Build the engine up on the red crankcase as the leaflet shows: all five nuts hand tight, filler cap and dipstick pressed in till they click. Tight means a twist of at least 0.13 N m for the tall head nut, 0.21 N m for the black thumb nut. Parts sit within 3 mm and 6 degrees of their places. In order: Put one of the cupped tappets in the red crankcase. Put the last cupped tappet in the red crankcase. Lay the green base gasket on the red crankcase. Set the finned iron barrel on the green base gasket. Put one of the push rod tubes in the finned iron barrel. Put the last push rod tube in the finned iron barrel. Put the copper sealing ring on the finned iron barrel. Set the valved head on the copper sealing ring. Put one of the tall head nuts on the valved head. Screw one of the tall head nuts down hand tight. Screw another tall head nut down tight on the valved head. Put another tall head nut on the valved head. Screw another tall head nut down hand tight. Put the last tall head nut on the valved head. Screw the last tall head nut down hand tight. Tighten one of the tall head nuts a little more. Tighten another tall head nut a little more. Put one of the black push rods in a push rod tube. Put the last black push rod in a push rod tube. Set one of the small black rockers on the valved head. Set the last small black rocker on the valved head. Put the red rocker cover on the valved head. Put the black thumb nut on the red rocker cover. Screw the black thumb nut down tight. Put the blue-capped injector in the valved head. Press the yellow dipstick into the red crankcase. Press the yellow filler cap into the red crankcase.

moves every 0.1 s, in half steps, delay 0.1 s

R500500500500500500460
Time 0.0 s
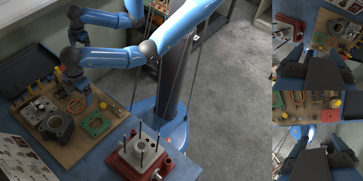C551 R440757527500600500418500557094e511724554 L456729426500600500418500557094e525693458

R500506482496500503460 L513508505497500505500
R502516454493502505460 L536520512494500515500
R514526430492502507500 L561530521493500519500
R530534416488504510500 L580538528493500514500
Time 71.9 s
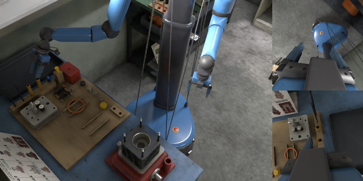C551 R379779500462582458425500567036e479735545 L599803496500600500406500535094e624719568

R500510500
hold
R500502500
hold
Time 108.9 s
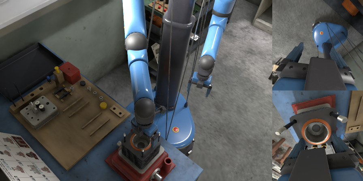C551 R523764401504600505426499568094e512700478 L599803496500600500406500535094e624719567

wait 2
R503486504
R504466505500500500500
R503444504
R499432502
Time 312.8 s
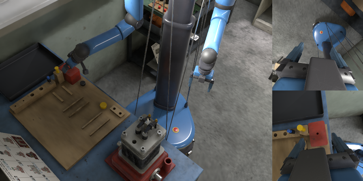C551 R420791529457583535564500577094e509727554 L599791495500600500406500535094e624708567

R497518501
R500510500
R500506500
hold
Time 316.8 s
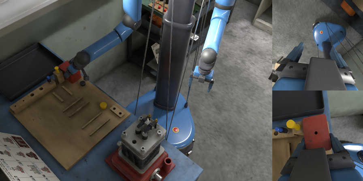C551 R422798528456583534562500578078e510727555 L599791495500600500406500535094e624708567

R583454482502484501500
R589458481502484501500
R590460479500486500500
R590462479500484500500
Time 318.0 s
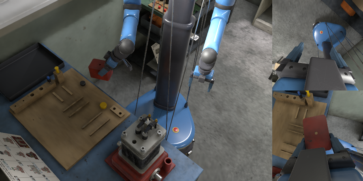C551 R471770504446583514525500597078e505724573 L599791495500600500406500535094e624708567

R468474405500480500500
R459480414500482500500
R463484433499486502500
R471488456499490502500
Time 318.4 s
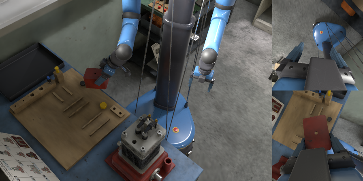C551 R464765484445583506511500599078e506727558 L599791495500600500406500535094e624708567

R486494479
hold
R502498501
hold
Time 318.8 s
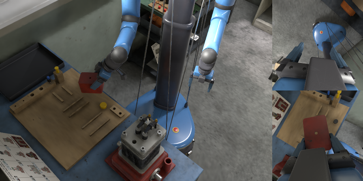C551 R461765480444583504508500600078e505727555 L599791495500600500406500535094e624708567

hold
hold
hold
R500500500
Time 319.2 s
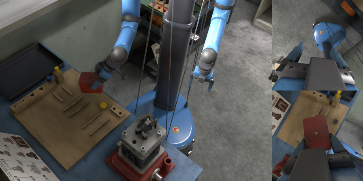C551 R461765479444583504508500600078e505727555 L599791495500600500406500535094e624708567

hold
R502498501
hold
hold
R515480483500494500500
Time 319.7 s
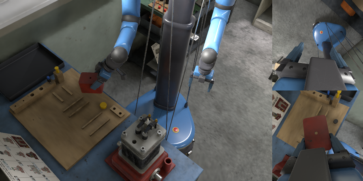C551 R461765480444583504508500600078e505727556 L599791495500600500406500535094e624708567

R530460464500488500500
R543444448499482502500
R551436441499478502500
R553432437500478500500
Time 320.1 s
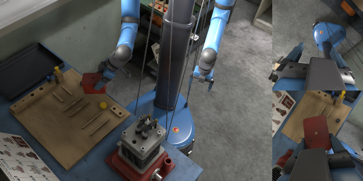C551 R469756471444583498497500600078e505727548 L599791495500600500406500535094e624708567

R553432437500478500500
R554432436500474500500
R554432436499472502500
R555434434496472503500
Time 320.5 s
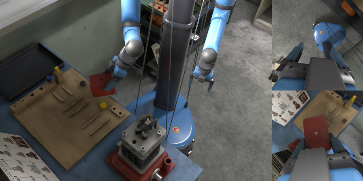C551 R479743459445583489481500598078e506726539 L599791495500600500406500535094e624708567

R556434435494470503500
R556434435495468502500
R557434433495466502500
R557436433496466503500
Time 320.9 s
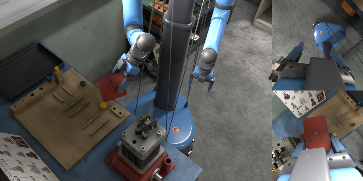C551 R494727443449581472456503590078e511722523 L599791495500600500406500535094e624708567

R558438436499466502500
R558442436497472501500
R556444435495478502500
R559446434496484503500
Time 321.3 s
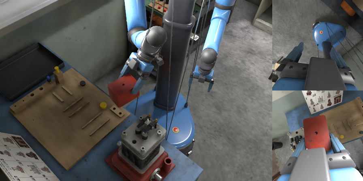C551 R505715431455580461438504579078e515718514 L599791495500600500406500535094e624708567

R562450433497490501500
R565472432503492499500
R561500435508490497500
R550534447510488498500
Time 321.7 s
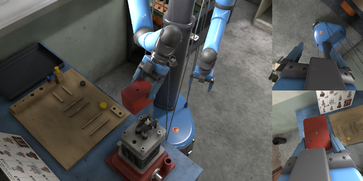C551 R519706416458580457431503573078e523709500 L599791495500600500406500535094e624708567

R535560462507488499500
R519560481503492499500
R507548495
R502530501
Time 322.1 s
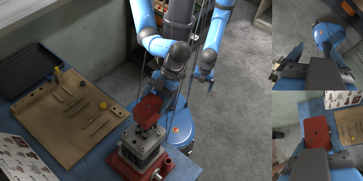C551 R528716407462583459426500567078e525706497 L599791495500600500406500535094e624708567

R501516503
R499508502500500500500
R499506502
hold
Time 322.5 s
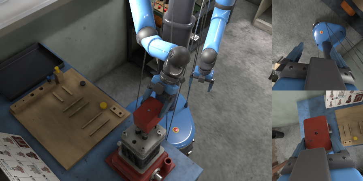C551 R528721407462583459426500567078e524708499 L599791495500600500406500535094e624708567

hold
hold
hold
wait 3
R501500498495500506500
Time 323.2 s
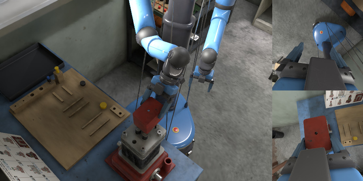C551 R528722407462583459426500567078e524708499 L599791495500600500406500535094e624708567

R499500497487500511500
R498500499487500511500
R500502500491500509500
R500524500495500506500
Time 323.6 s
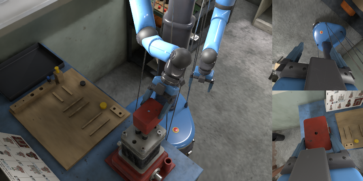C551 R527722406457577453426500567078e525710502 L599791495500600500406500535094e624708567

R500544500
R500550500
R502544501
R501530503
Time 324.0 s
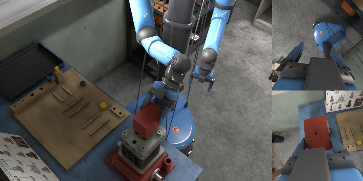C551 R527732406456576452426499567078e524712505 L599791495500600500406500535094e624708567

R501516503
R499512502
R500510500
R500510500
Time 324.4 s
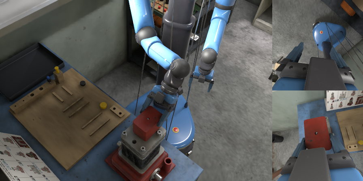C551 R527736406456576452426500567078e524713506 L599791495500600500406500535094e624708567

R502510501
R501510503
R499510502
R500506500
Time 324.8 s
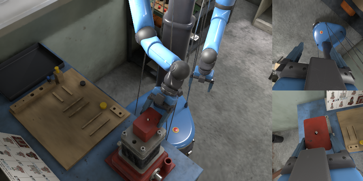C551 R528738406456575451426500567078e524713507 L599791495500600500406500535094e624708567

hold
hold
R500502500502500501516
hold
hold
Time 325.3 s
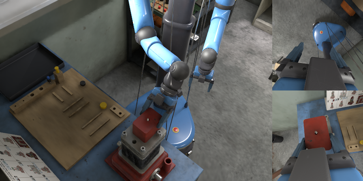C551 R527739406456575451426500567081e523713506 L599791495500600500406500535094e624708567

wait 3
R500500500
hold
hold
R500472500
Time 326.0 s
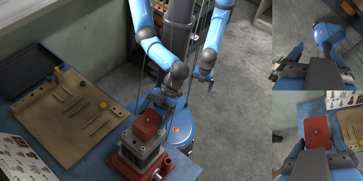C551 R527739406456576452426499567094e524713506 L599791495500600500406500535094e624708567

R499444502498500499500
R495430504
R485436512500496500500
R457460532500490500500
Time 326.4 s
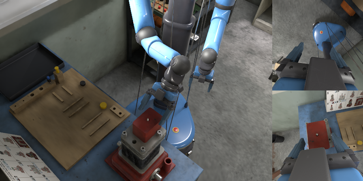C551 R527727407456575451425500567094e524712505 L599791495500600500406500535094e624708567

R429486551498486499460
R413498563497486501460
R410500566499484502460
R412500565500484500466
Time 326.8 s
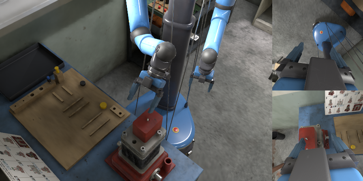C551 R514724416461575446420501560084e516719515 L599791495500600500406500535094e624708567

R413500563500484500500
R416500562499484502500
R416502562499484502500
R415502564499484502500
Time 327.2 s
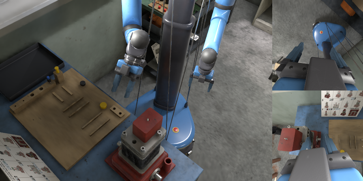C551 R492724431469574441412501547050e505725534 L599791495500600500406500535094e624708567

R414502566499484502500
R416506567497484501500
R419512569498482499500
R423520570500482500500
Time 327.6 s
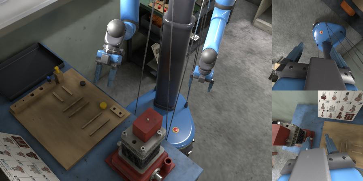C551 R473725446477574436406502535050e504727548 L599791495500600500406500535094e624708567

R426526570499482502500
R429534571499480502500
R435540572499480502500
R442550573499480502500
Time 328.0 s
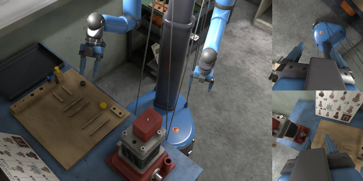C551 R458730459486573433402502522050e507727555 L599791495500600500406500535094e624708567

R446558573499482502500
R453564573499482502500
R461572570500482500500
R469578568500482500500
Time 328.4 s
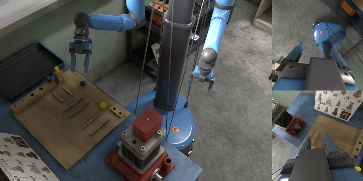C551 R445745477497572430400501505050e513727556 L599791495500600500406500535094e624708567

R477582567499482502500
R485588564501484503500
R491590561502484501500
R492590559500484500500
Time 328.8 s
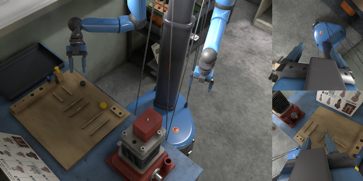C551 R440763491506571430400501492050e513727553 L599791495500600500406500535094e624708567

R491590561500484500500
R493592562502482501500
R491592561501482503500
R492590559500484500500
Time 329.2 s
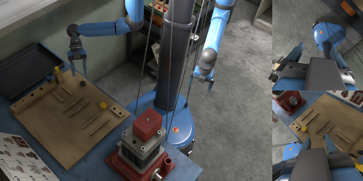C551 R438781503514571431402501481050e509727552 L599791495500600500406500535094e624708567

R494588555502486501500
R496576538502490501500
R499558520502494501500
R500538509
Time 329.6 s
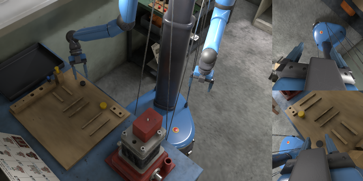C551 R437800514521570432404500470050e498727551 L599791495500600500406500535094e624708567

R501522503
R500512500
R500506500
hold
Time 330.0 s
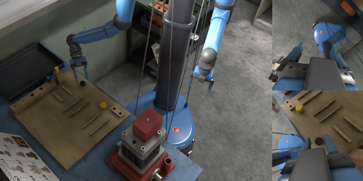C551 R437806515522570432405500469050e494726552 L599791495500600500406500535094e624708567

R500502500
hold
hold
hold
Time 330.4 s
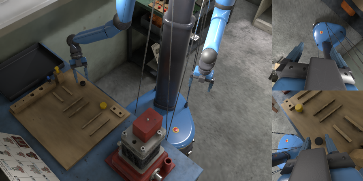C551 R437807515522571433405500469050e494726552 L599791495500600500406500535094e624708567

R498510504
R497524505
R496530503
R499530502
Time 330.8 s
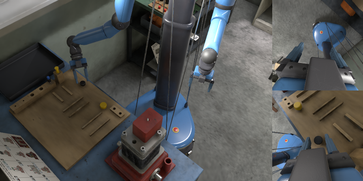C551 R436810516522571433405500469050e492726552 L599791495500600500406500535094e624708567

R500518500
hold
R500500500
R500500500500498500460
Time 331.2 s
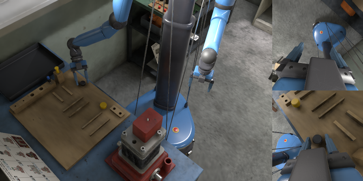C551 R436813516522571433405500469050e489726552 L599791495500600500406500535094e624708567

R500500500500500500460
R500500500500500500460
R500500500500500500460
R500498500500500500490
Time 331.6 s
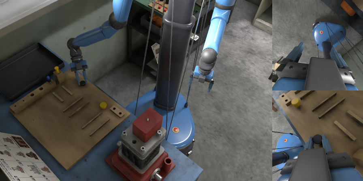C551 R436813516522570433405500469030e488726552 L599791495500600500406500535094e624708567

R500498500500500500490
R500500500500500500490
hold
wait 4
R501474498
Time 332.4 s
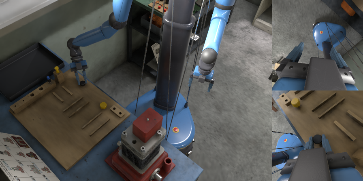C551 R436813516522570433405500469030e488726552 L599791495500600500406500535094e624708567

R505450491
R517440471500498500500
R529438448
R536436431498496499500
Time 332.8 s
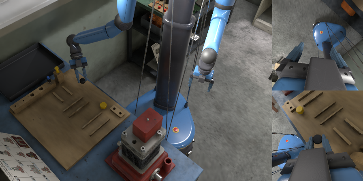C551 R438803511522571433405500468030e496727551 L599791495500600500406500535094e624708567

R541436422498496499500
R541436420498496499500
R541438420498496499500
R541438420498496499500
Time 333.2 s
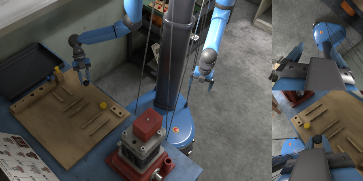C551 R448788493524571434406500465030e509727552 L599791495500600500406500535094e624708567

R541436420498496499500
R544436419498496499500
R544438419498496499500
R545440422498496499500
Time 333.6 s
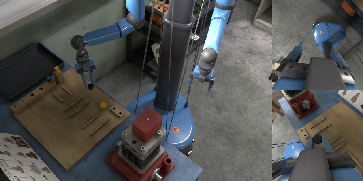C551 R457776478526571435407500463030e511727555 L599791495500600500406500535094e624708567

R547440423498496499500
R549438422498496499500
R551440423498496499500
R556442423498494499500
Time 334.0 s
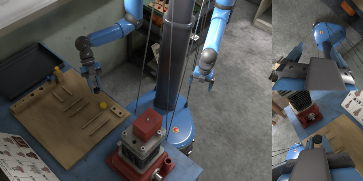C551 R468763461528571435408500461030e509727555 L599791495500600500406500535094e624708567

R558442424
R558442424498496499500
R561444426498496499500
R562446428498496499500
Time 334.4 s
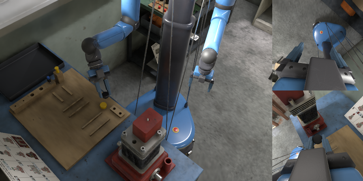C551 R482749443530571436410500457030e503727548 L599791495500600500406500535094e624708567

R564448429499496497500
R567448431501496498500
R569450432500496500500
R569450432500496500500
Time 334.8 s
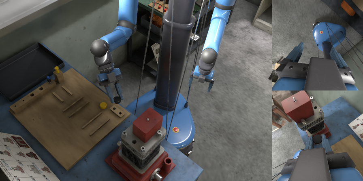C551 R495739430532571437411500455030e500726539 L599791495500600500406500535094e624708567

R571450433500496500500
R573452434498494499500
R570452435
R569452437500496500500
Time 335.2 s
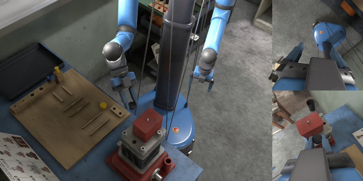C551 R513727413534570438412500452030e501722521 L599791495500600500406500535094e624708567

R565456439500496500500
R553476451
R534498468498498499500
R516510486
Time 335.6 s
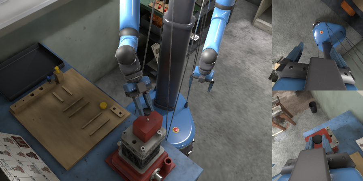C551 R525722403536571439413500450030e504717510 L599791495500600500406500535094e624708567

R504512497
R499510502500500500500
R499506502
R500504500
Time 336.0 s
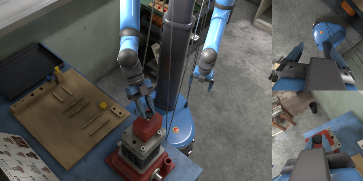C551 R525724403536570439414500450030e505718511 L599791495500600500406500535094e624708567

hold
hold
hold
hold
hold
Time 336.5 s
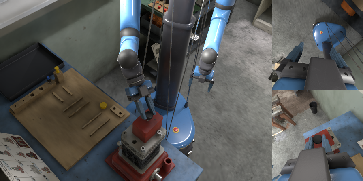C551 R526725402536570439414500450030e505718511 L599791495500600500406500535094e624708567

hold
hold
R500504500
R500506500
R500508500
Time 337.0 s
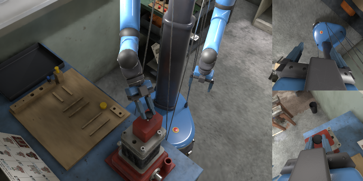C551 R525725402536570439414500450030e505718511 L599791495500600500406500535094e624708567

R500508500
R500510500
R499512502
R499514502
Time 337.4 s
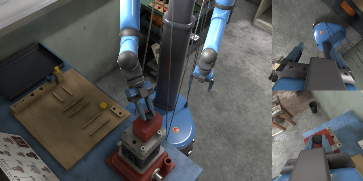C551 R525727402536570438414500450030e505718512 L599791495500600500406500535094e624708567

R501514498
hold
hold
R501508498500500500510
R501508498500500500505
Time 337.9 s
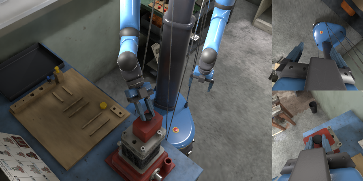C551 R525728403536570438413500450030e504718512 L599791495500600500406500535094e624708567

hold
hold
hold
hold
